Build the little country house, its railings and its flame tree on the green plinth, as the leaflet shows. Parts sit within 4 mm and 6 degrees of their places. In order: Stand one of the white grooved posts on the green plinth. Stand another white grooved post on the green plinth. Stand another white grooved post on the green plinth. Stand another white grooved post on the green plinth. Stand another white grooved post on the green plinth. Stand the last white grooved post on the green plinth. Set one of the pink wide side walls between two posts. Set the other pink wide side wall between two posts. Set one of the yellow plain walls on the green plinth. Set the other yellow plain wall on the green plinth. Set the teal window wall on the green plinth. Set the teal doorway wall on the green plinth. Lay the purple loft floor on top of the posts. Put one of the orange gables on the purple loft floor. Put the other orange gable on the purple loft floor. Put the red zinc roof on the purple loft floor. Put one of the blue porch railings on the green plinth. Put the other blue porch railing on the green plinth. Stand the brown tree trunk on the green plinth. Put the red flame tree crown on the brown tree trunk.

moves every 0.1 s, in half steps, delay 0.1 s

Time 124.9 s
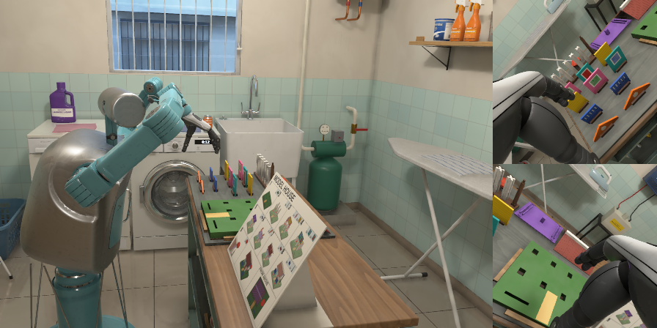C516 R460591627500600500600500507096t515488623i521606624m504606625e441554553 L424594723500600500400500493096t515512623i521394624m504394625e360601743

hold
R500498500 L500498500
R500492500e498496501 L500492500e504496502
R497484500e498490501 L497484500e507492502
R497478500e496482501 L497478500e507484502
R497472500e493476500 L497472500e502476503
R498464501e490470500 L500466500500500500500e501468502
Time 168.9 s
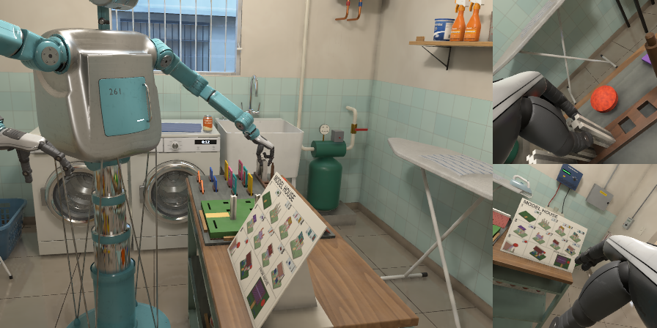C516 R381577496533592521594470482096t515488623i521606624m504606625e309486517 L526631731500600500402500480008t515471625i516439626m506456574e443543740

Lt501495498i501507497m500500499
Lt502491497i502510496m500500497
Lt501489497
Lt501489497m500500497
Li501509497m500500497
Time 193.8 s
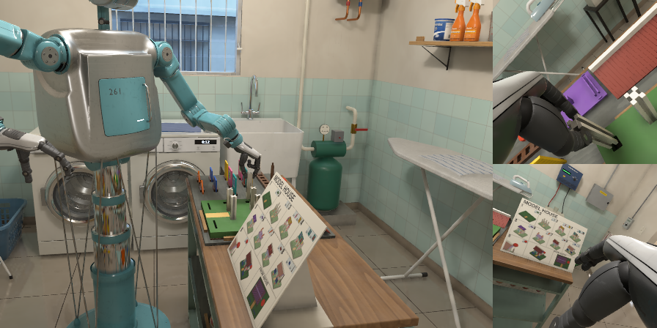C516 R381577496533592521594470482096t515488623i521606624m504606625e309486517 L506622649500600500402500480006t515469624i516440625m506455563e445572708

hold
hold
L500508500498498501500
L498514501
L498512501501498502500
L500508500
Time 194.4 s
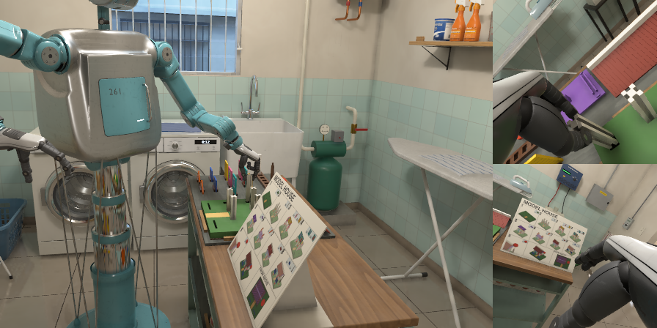C516 R381577496533592521594470482096t515488623i521606624m504606625e309486517 L506624649499600500402499479006t515469624i516440625m506455563e444573708

L500508500
L500508500
hold
hold
hold
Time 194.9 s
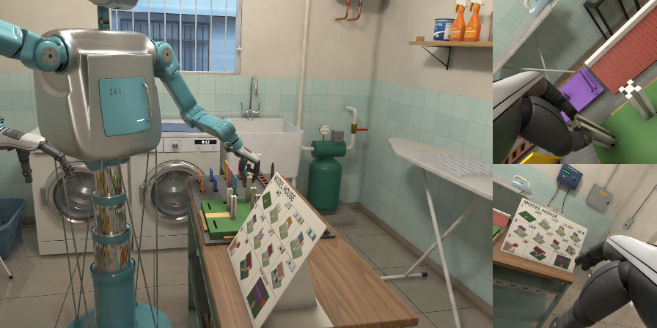C516 R381577496533592521594470482096t515488623i521606624m504606625e309486517 L506626649499600500402499478006t515469624i516440625m506455563e444573707

L500512500
L500522500
L497524500
L500518500
hold
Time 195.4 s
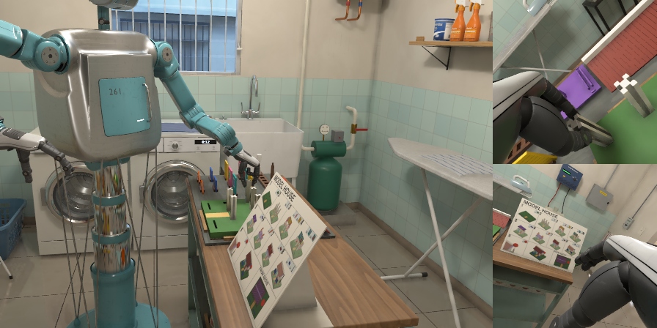C516 R381577496533592521594470482096t515488623i521606624m504606625e309486517 L506630649499600500402499479006t515469624i516440625m506455563e443574706

L500502500
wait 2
L500500500t501496499i501504499
Lt501500500i500501500
Lt500501500i500499500
L500500500t500502500i500498500
Lt500502500i500498500
Lt500503500i500497500
Lt500506500i499491500m500502503
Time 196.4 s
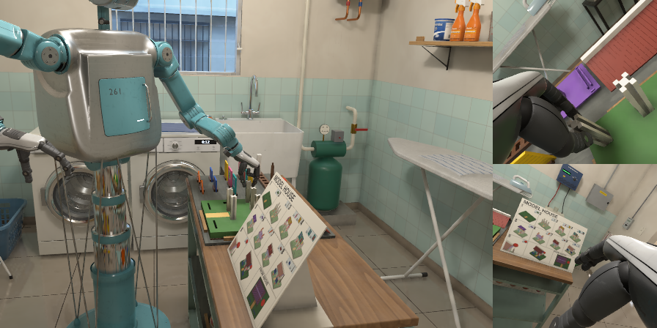C516 R381577496534592521594470482096t515488623i521606624m504606625e309486517 L506630649499600500402499479010t515472624i516438626m506455563e443574706

Lt500504500m500501504
Lt500503500m500501508
Li500498500
L500496500t500502500i500499500
L500482500t500505500i500495500m500500502
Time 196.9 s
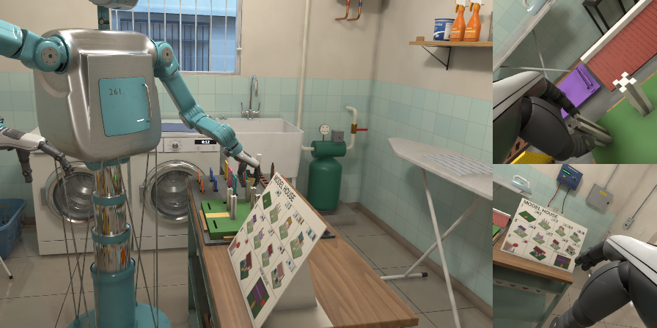C516 R381577496533592521594470482096t515488623i521606624m504606625e309486517 L506630649499600500402499478018t515476624i515429626m506457570e443574706

L501466502t500505500m500500502
L501458504i500497500m500500502
L501460514m500500502
L505472541
L510484567e500466560
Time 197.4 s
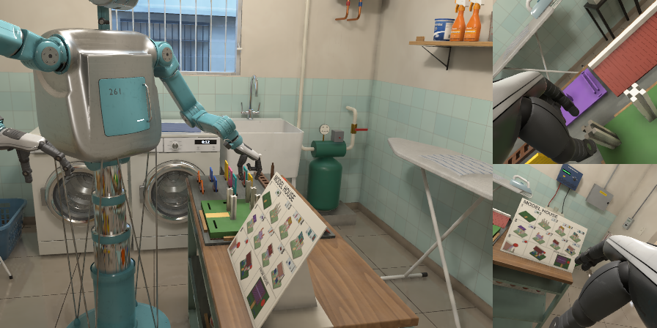C516 R381577496534592521594470482096t515488623i521606624m504606625e309486517 L506621652499600500402499479026t515481624i515425626m506457573e444571711

L511490589
L512494600
L513496605
L511496606
L511498606e484432566
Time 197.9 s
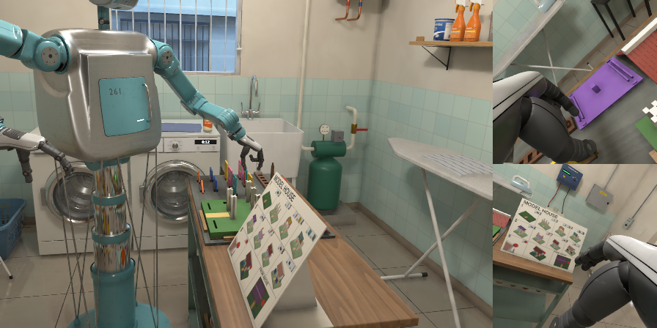C516 R381577496534592521594470482096t515488623i521606624m504606625e309486517 L509619674499600500402499479026t515482624i515425626m506457574e442560728

L513498605500500497500e484432559
L513498605
L513500605500500500500
L514500606
L512502608
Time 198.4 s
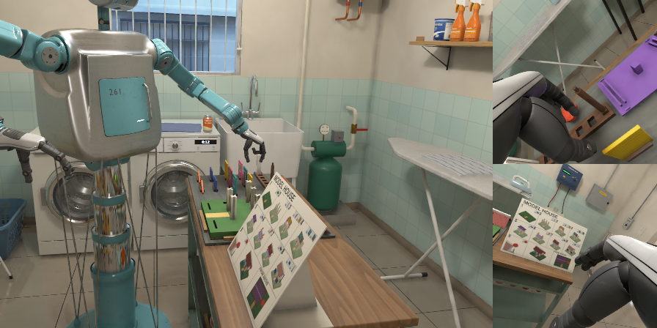C516 R381577496534592521594470482096t515488623i521606624m504606625e309486517 L513619705499600500402499479026t515482624i515425626m506457574e435541744

L511502606
L513500605
L513500605e482490509
L513502605e477508502
L511506606e486514498
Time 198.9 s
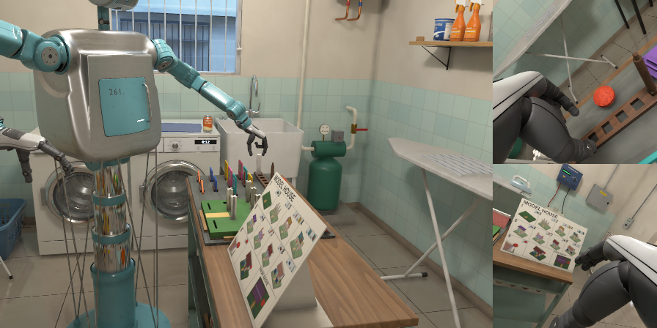C516 R381577496534592521594470482096t515488623i521606624m504606625e309486517 L516619731499600500402499479026t515482624i515425626m506457574e432535747

L512506603502502499500e498508497
L510508597e512504496
L510510584e525498494
L507518557
L505520531
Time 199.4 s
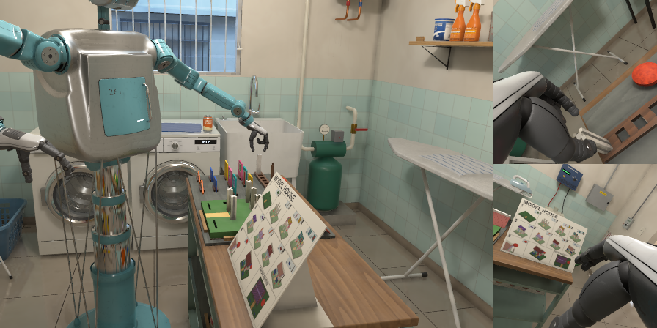C516 R381577496534592521594470482096t515488623i521606624m504606625e309486517 L519621758500600500402500480026t515482624i515425626m506457574e433537747

L501516512
L500506503
hold
hold
L500512500t500497500i500504500
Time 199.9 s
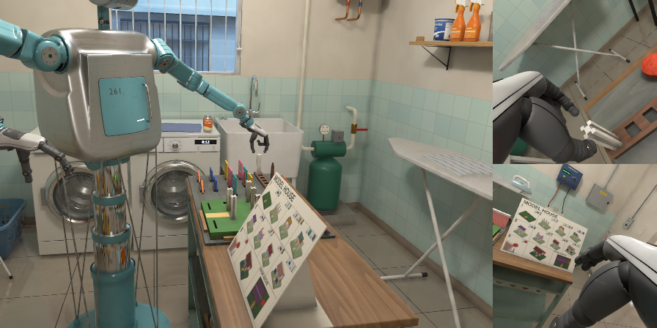C516 R381577496534592521594470482096t515488623i521606624m504606625e309486517 L519624762500600500402500480026t515482624i515425626m506457574e435538745

L500524500t500495500i500506500
L499528498t500495500i500506500
L499528498t500496500i500506500
L500524500t500496500i500506500
L500516500t500496500i500507500
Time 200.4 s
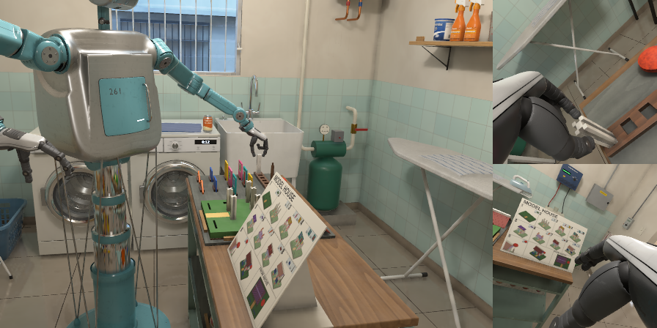C516 R381577496533592521594470482096t515488623i521606624m504606625e309486517 L519629762500600500402500480018t515477624i515431626m506457574e437543743

L500508500t500496500i500507500
Lt500496500i501507500
Lt500496500i501507500
Lt500496500i501507500
Lt500498499i500504498
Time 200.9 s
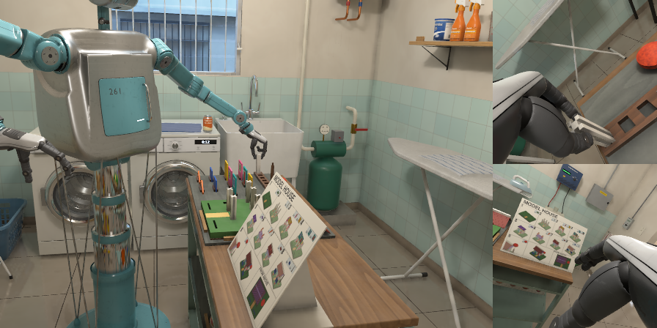C516 R381577496533592521594470482096t515488623i521606624m504606625e309486517 L519631762500600500402500480008t515472624i516440626m506457574e437545741

Lt501494498i501507497m500500498
Lt501490497i502509496m500500497
Lm500500497
Li501509497m500500497
Lt501490498m500500497
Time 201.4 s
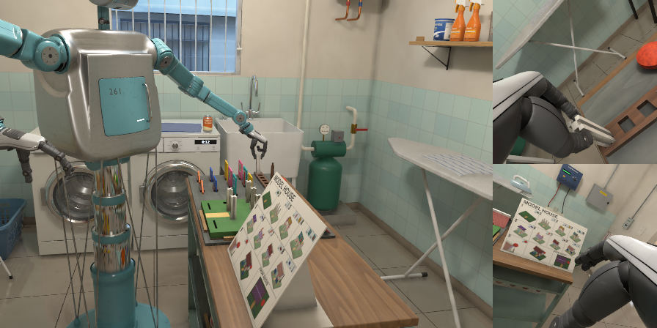C516 R381577496533592521594470482096t515488623i521606624m504606625e309486517 L519631762500600500402500480007t515471624i517442625m506457571e437545741

L500498500m500500497
L500482500
L500464500t501491498m500500497
L498446494
L494436482e471456529
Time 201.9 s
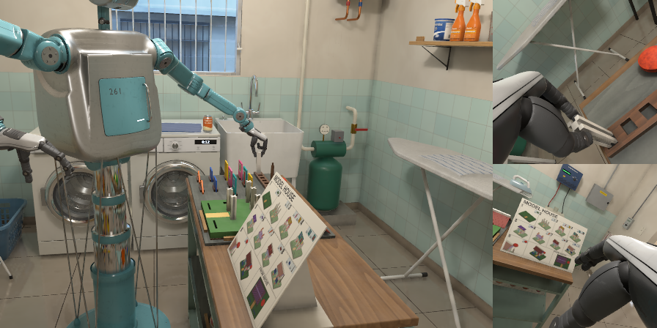C516 R381577496533592521594470482096t515488623i521606624m504606625e309486517 L519628762500600500402500480006t515471624i516442625m506456568e436541743

L488436457498500501500m500500497e450486520
L481438434e433522507
L478446419e430550492
L473458410m500499498e441554484
L472470401500500500500
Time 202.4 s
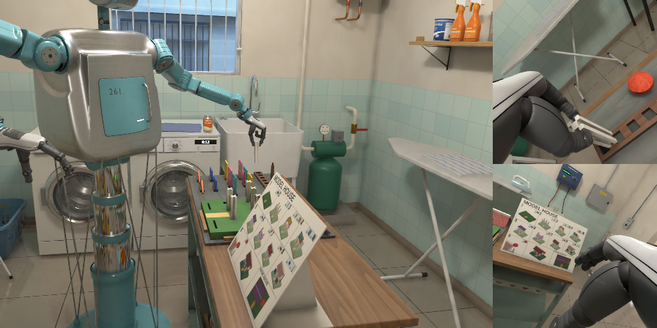C516 R381577496534592521594470482096t515488623i521606624m504606625e309486517 L515611749500600500402500480007t515471624i516442625m507456564e423541747

L471480397
L470488395
L470490395
L470492395
L470494395e507526482
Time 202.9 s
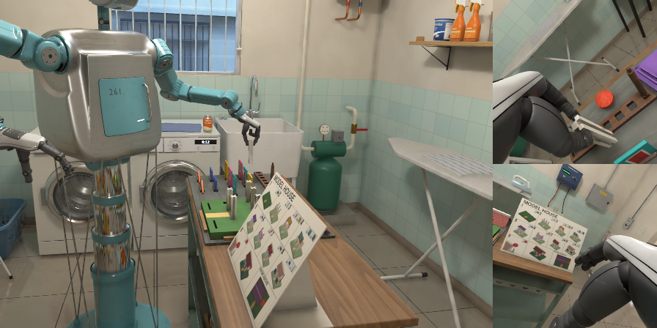C516 R381577496533592521594470482096t515488623i521606624m504606625e309486517 L507606721500600501402500479007t515471624i516442625m507455562e415551743

L468498397e513526480
L468500397e519530476
L470500395
L470502395
L471506397
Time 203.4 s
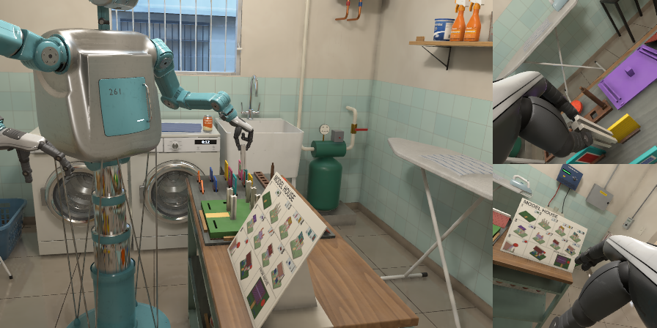C516 R381577496533592521594470482096t515488623i521606624m504606625e309486517 L498605690500600500402500479007t515471624i516442625m507455562e420561734

L471508397
L471510397
L468514397
L469522398e518544427
L472532401
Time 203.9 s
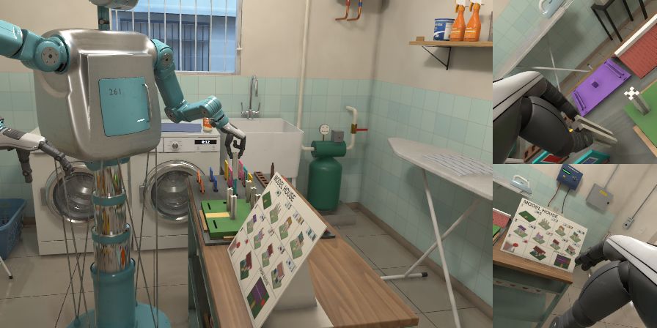C516 R381577496533592521594470482096t515488623i521606624m504606625e309486517 L491607665500600500402500479007t515471624i516442625m507455562e426572720

L474544415
L479552431
L487552460
L495546484
L498528497
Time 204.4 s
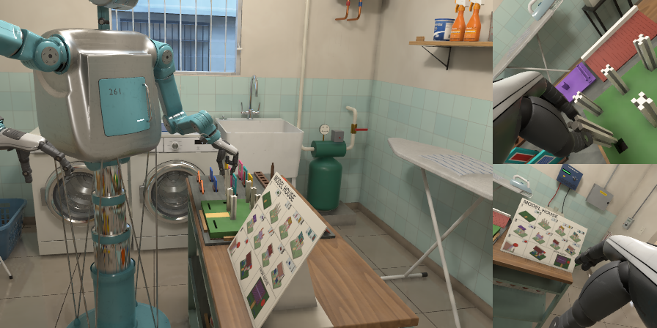C516 R381577496533592521594470482096t515488623i521606624m504606625e309486517 L485619645500600501402500479007t516471624i516442625m507455562e425580704

hold
L500500500
hold
hold
L501504502499500506500
L500508500497498510500
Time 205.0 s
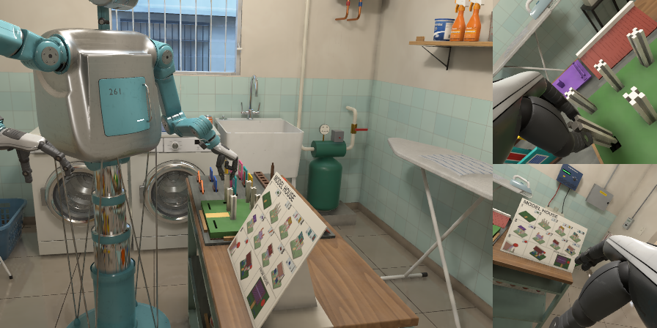C516 R381577496533592521594470482096t515488623i521606624m504606625e309486517 L485622645500600500402500480007t516471624i516442625m507455562e424581704

L500510500498498507500
L500508500
L498506501
L498506501
L500508500
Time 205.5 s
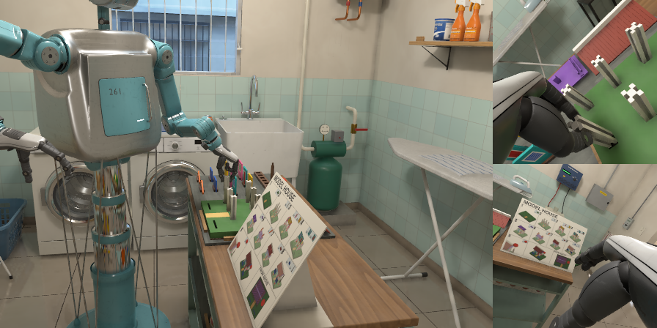C516 R381577496534592521594470482096t515488623i521606624m504606625e309486517 L485624645495600499402495479007t516471624i516442625m507455562e424581703

L500508500
hold
L500502500
hold
hold
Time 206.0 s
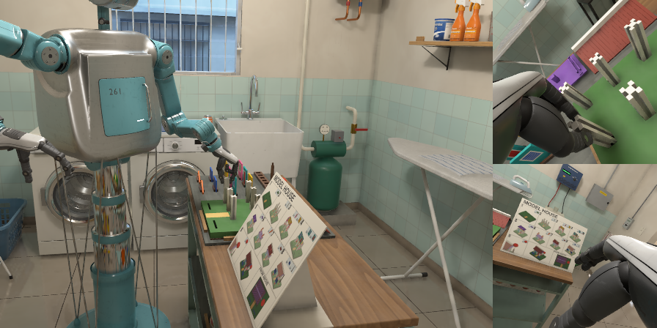C516 R381577496534592521594470482096t515488623i521606624m504606625e309486517 L485626645495600499402495479007t516471624i516442625m507455562e424581703

L500512500
L500522500
L500522500
L500516500e504498502
L500510500
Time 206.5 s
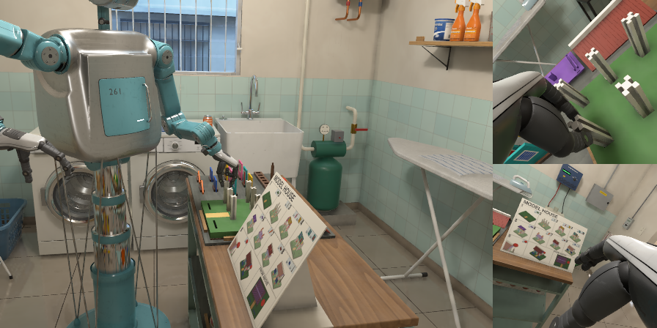C516 R381577496533592521594470482096t515488623i521606624m504606625e309486517 L485630645495600499402495479007t516471624i516442625m507455562e424581703

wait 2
L500500500t500495499i500504499
Lt499500500i500501500
L500500500t500501500i500499500
Lt500502500i500499500
Lt501502500i500498500
Lt501503500i500497500
Lt500507500i499489500m500501504
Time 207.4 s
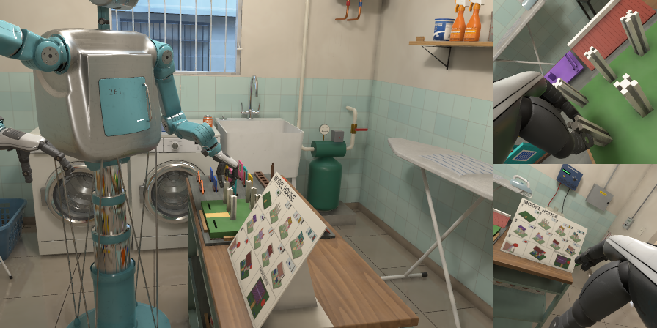C516 R381577496534592521594470482096t515488623i521606624m504606625e309486517 L485630645495600499402495479011t515473624i516440626m507455562e424581703

Lt499505500
Lt499502500m500501508
Lt500499500
L500496500t500498500
L500482500m500499503
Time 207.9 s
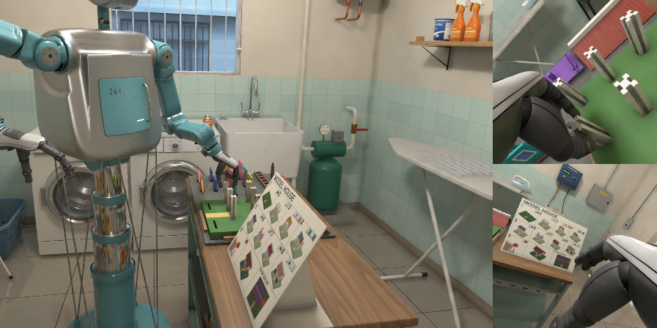C516 R381577496533592521594470482096t515488623i521606624m504606625e309486517 L485630645495600499402495479020t515478624i515429626m507457570e424581703

L501464502m500500502
L500454500m500500502
L500452503m499500502
L500458513
L501468522
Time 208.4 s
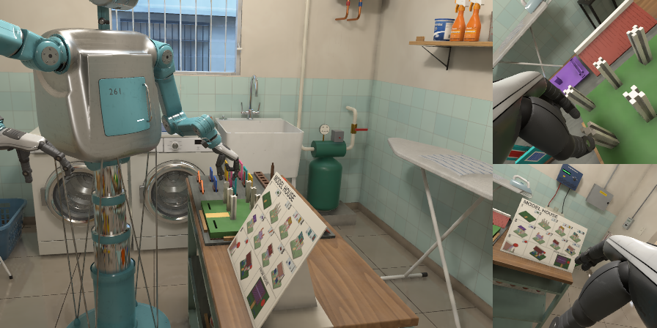C516 R381577496534592521594470482096t515488623i521606624m504606625e309486517 L485620645496600499402495479019t515477624i515429626m506457573e426580704

L500484517m500500501
L500496507
hold
L500500500
hold
Lt500504501i501495501m500500504
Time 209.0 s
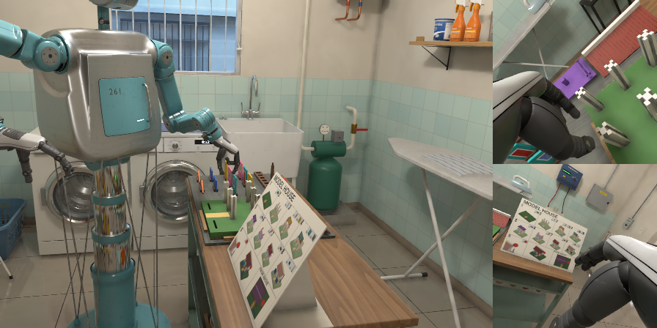C516 R381577496534592521594470482096t515488623i521606624m504606625e309486517 L485617648495600499402495479019t515477624i515429626m506457574e426579706

Lt500514502i500484502m499496521
Lt500525501i503475501m498475543
Lt500529498i506473497m498451545
Lt500523497i506481497m500442529
Li506490497m502464510
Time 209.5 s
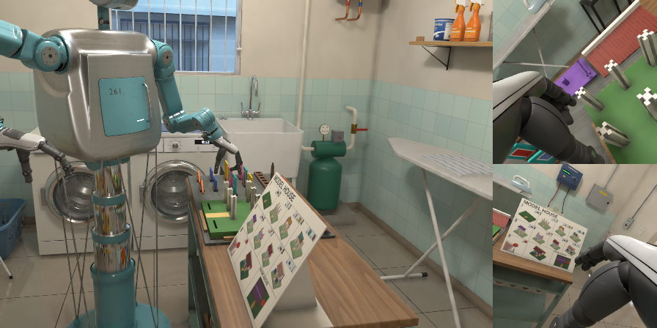C516 R381577496533592521594470482096t515488623i521606624m504606625e309486517 L485617648495600499402495479075t515503625i519402627m504425622e426580706

Lm502480500
hold
hold
hold
hold
L501502524t500494501i500504501m500502500
